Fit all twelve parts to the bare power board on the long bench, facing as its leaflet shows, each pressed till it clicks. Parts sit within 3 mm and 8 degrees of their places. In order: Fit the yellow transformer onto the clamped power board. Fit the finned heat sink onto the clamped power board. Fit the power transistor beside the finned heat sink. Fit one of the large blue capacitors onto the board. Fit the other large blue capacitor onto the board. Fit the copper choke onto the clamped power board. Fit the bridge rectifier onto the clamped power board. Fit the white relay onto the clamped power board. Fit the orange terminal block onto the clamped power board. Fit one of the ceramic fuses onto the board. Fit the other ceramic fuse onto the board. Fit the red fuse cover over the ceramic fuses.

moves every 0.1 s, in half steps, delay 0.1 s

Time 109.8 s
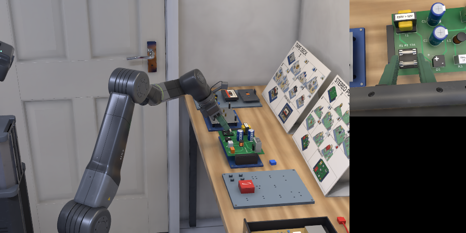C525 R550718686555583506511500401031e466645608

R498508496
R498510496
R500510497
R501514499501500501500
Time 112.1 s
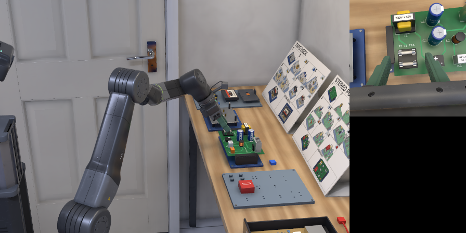C525 R550715685556583504506501400058e465644608

R506474452499538501500
R510490423500542500500
R512500400500544500500
R513508393499544499500
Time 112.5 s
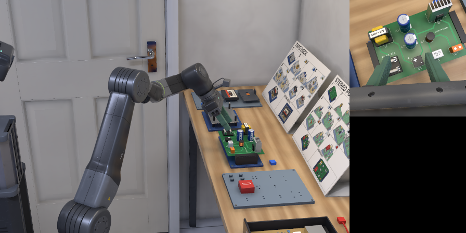C525 R552712671554583487476501403058e466642604

R513512390499546499500
R513512390500548500500
R511510392500548500500
R510512393499548501500
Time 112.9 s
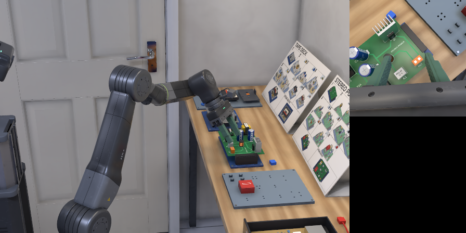C525 R554714648547583469444501417058e468639598

R509512392499550501500
R510512390499550501500
R510512393500550500500
R509512395500548500500
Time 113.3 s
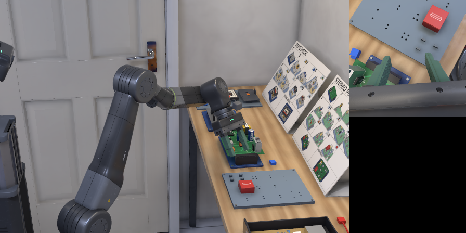C525 R556716628534583456421500439058e471638594

R509512395500546500500
R509512398499542501500
R507516412499540501500
R504522430499540499500
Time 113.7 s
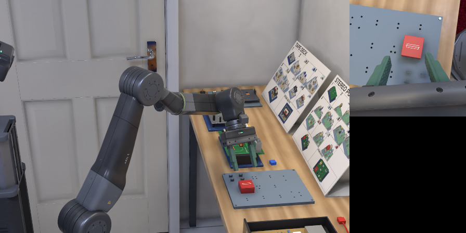C525 R559719604515583447404500472058e478637586

R499526459499532499500
R496528483500522500500
R498518496
R500506497500504500500
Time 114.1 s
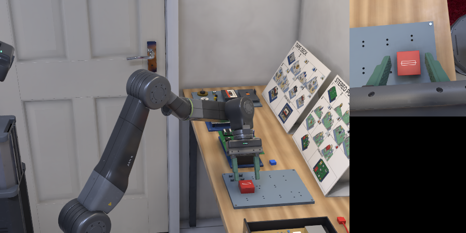C525 R559724599506583444401500489058e482639586

hold
hold
R499514501
R499524501
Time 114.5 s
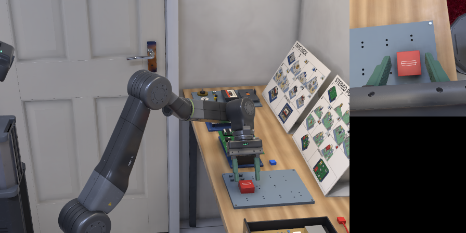C525 R559725599506583444401500490058e483640587

R497530500
R499526499
R499518499
R499506499500500500500
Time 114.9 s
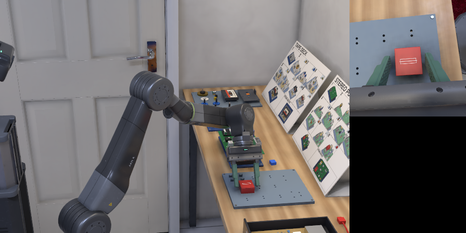C525 R559730600506583444401500490058e484641588

hold
R500500497500500500460
R500502497500500500460
R499502499500500500460
hold
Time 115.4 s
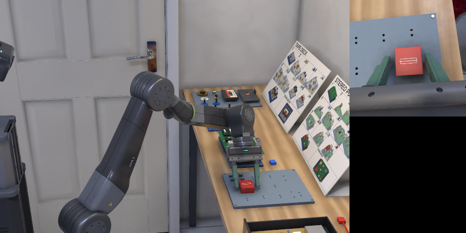C525 R559730600506583444401500490058e484642589

R497500497500500500460
R498500496500500500490
R500500497500500500490
R499500499500500500490
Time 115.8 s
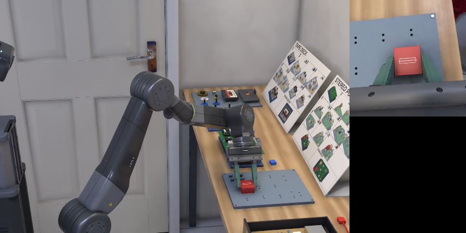C525 R559730600506583444401500490043e484641589

hold
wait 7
R497502497
hold
hold
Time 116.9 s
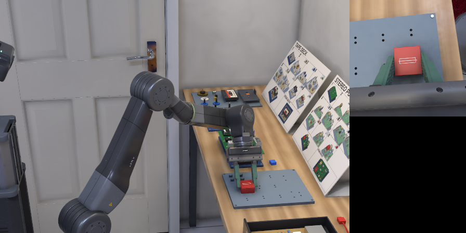C525 R559730600506583444401500490043e484641589

hold
R500484497500498500500
R500466500500492500500
R499458513501480499500
R497462530501466499500
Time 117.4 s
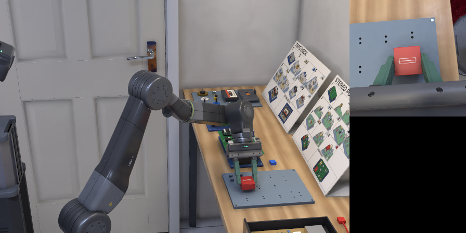C525 R559725601510583445402500483043e481639587

R495470560500460500500
R493474585500458500500
R491478602500456500500
R490480604500452500500
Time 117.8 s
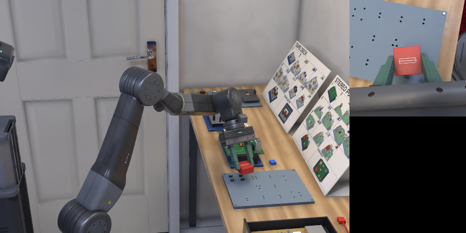C525 R558718618526583450412500453043e475638591

R491480605501450499500
R490480607501450499500
R489480608500450500500
R489480608500450500500
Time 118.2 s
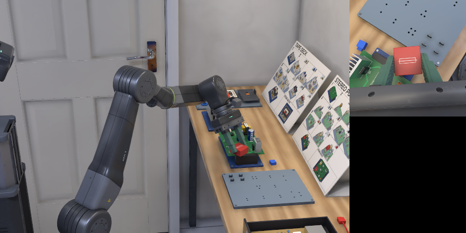C525 R556714641543582463435499424043e470639597

R490480607503448500500
R488480605503448500500
R487480607501452499500
R486482608501454499500
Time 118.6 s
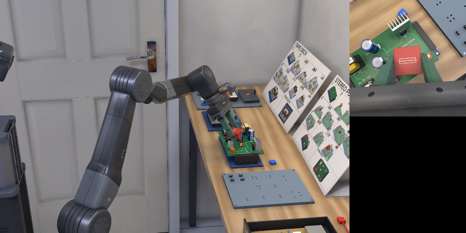C525 R554710665553583481467500406043e467642603

R487488601500456500500
R488498588500456500500
R492516563503456500500
R495532533503460500500
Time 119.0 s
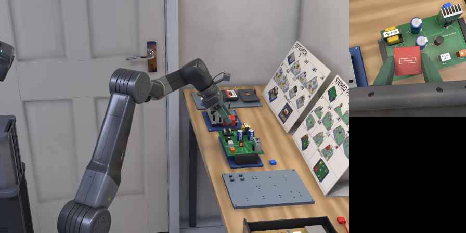C525 R552709683556583497495499400043e466645608

R498540509503474500500
R500542500
R500528497500498500500
hold
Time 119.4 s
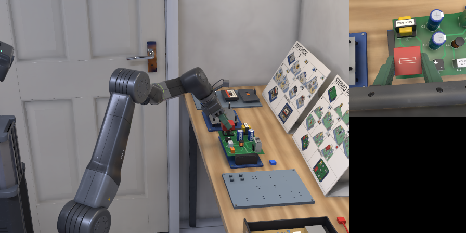C525 R551717686556582506511500401043e466645608

hold
hold
R498504496
R500506497
R500510497
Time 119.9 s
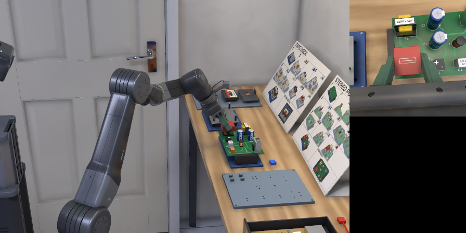C525 R551717686556583506511500401043e466645608

R500514497
R497518497
R497516497
R499514499
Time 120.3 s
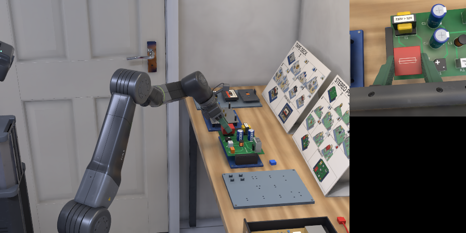C525 R551720686556583506511500401043e467645609

R500512497
hold
hold
R500502497
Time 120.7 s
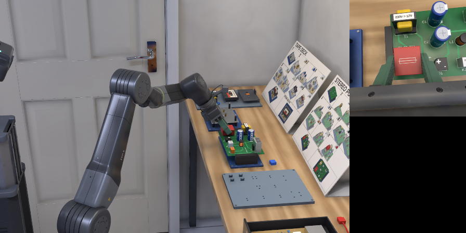C525 R551721686557582506511500401043e466645609

R500492497
R500482497
R498474496
hold
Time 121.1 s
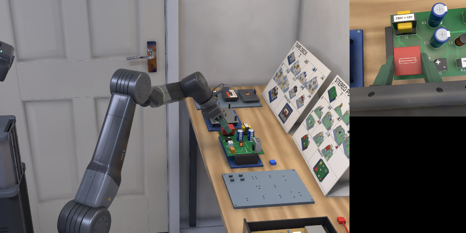C525 R551719686556583506511500401043e466645609

R499494499
hold
hold
R498504496
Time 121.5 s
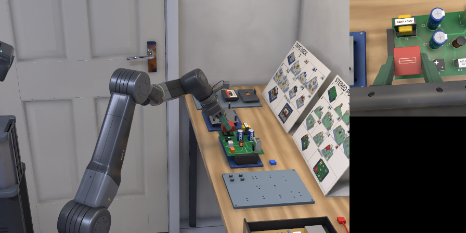C525 R551717686556583506511500401043e466645608

R498506496
R500510497
R499514499
R499516499
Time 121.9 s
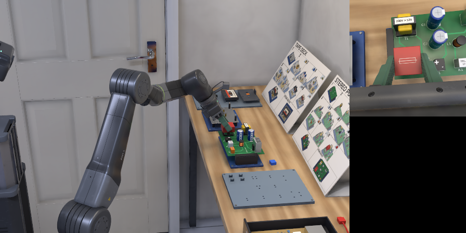C525 R551719686556583506511500401043e466645609

R499516499
R500514497
R498512496
hold
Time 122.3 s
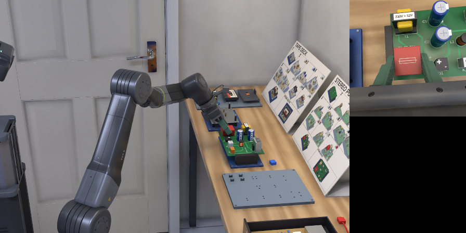C525 R551722686556583506511500401043e467646609

hold
hold
R501514499500498503500
R504524498499498504500
R504526498
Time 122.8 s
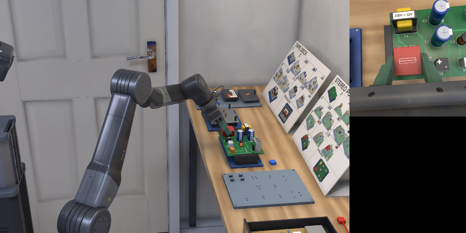C525 R551722686556583507512501401043e467646609

hold
R503524497
hold
R503522497
R500510497500502500500
R497498497
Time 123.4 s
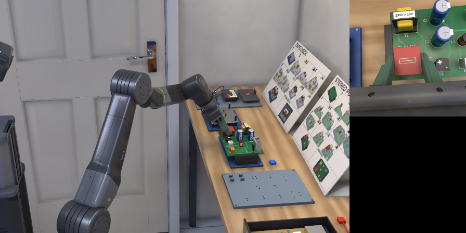C525 R551722686556583507512500401043e467646609

R496496496501500499500
hold
R498494496
hold
R498494496501500499511
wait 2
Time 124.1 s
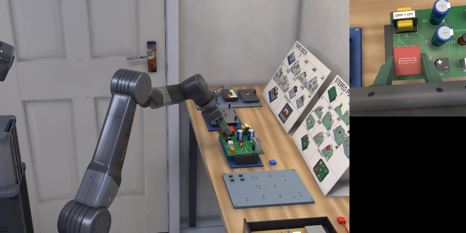C525 R551722686556583507512500401043e467646609

hold
R497498497
hold
R499500499
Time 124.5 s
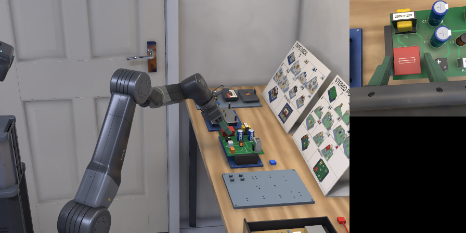C525 R551722686556582507512501401054e466645609

R497486497
R498468496
R497442494
R497424489499502499540
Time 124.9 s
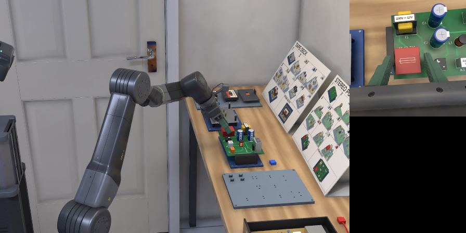C525 R551717686556582507512501401054e466644607

R487418470499500499540
R478424450500500500540
R476430438500500500540
R474440439500500500540
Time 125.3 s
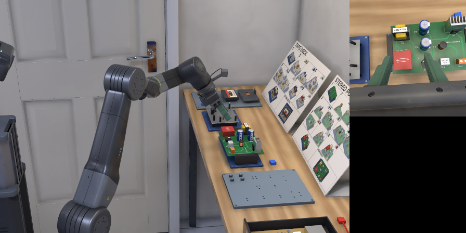C525 R548700679557582507511500401075e461636597

R479458452500500500524
R487474467
R493488483
hold
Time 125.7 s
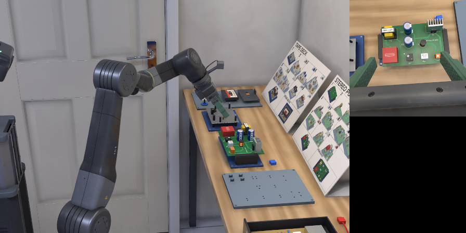C525 R544692670557582507512500401110e457631590

hold
R500502497
hold
hold
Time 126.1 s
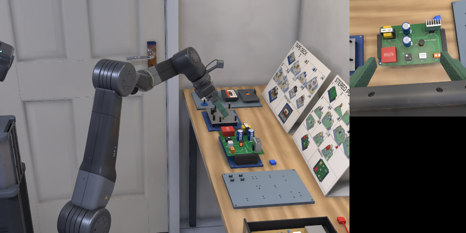C525 R544691670557582507512500401110e457631590

hold
hold
hold
hold
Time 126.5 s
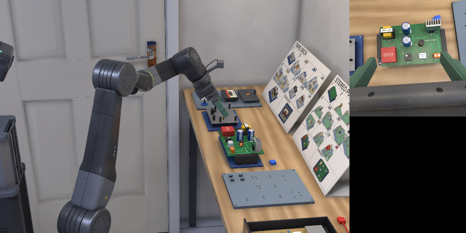C525 R544691670557582507512500401110e457631590

hold
hold
hold
hold
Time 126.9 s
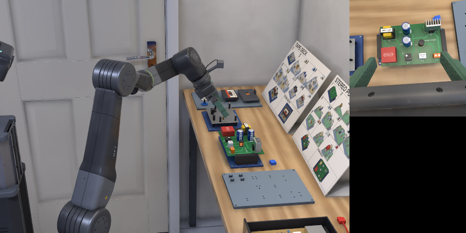C525 R544691670557582507512500401110e457631590

done
